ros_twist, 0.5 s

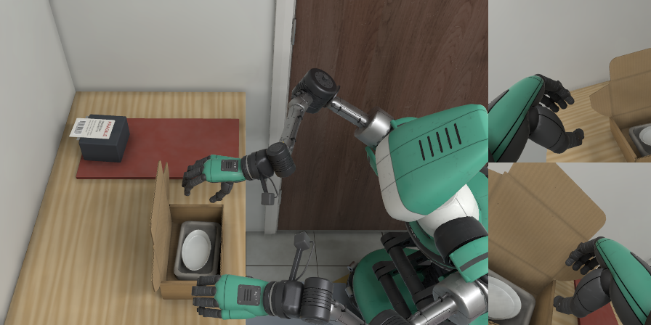R 752 -136 978, 46 -18 -87, 83 -24 50, 52, tips 15 13 124, 21 79 125, 4 80 125, -13 79 122, -28 80 109. L 786 170 1070, 28 -51 -81, -90 15 -40, 43, tips 15 -19 124, 21 -77 125, 4 -77 125, -12 -78 122, -27 -80 109. Base. Camera 885 689 2024, -19 -64 -75, -96 28 0

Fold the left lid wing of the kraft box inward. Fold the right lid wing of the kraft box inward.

right_twist: {linear: {x: 0.022, y: -0.098, z: 0.016}, angular: {x: 1.11, y: -0.35, z: -0.19}}
right_gripper: {position: 0.044}
right_thumb: {thumb_x: 0.000, thumb_y: 0.002, thumb_z: 0.001}
right_index: {index_x: 0.000, index_y: -0.001, index_z: 0.000}
right_middle: {middle_x: 0.000, middle_y: -0.003, middle_z: 0.000}
right_ring: {ring_x: 0.000, ring_y: -0.002, ring_z: 0.000}
right_little: {little_x: 0.000, little_y: 0.000, little_z: 0.000}
left_twist: {linear: {x: 0.077, y: -0.051, z: -0.058}, angular: {x: -0.73, y: 0.22, z: 0.30}}
left_gripper: {position: 0.046}
left_thumb: {thumb_x: 0.000, thumb_y: 0.007, thumb_z: 0.002}
left_index: {index_x: 0.000, index_y: -0.003, index_z: 0.001}
left_middle: {middle_x: 0.000, middle_y: -0.002, middle_z: 0.000}
left_ring: {ring_x: 0.000, ring_y: 0.000, ring_z: 0.000}
left_little: {little_x: 0.000, little_y: 0.000, little_z: 0.000}
cmd_vel: {linear: {x: 0.000, y: 0.000}, angular: {z: 0.000}}
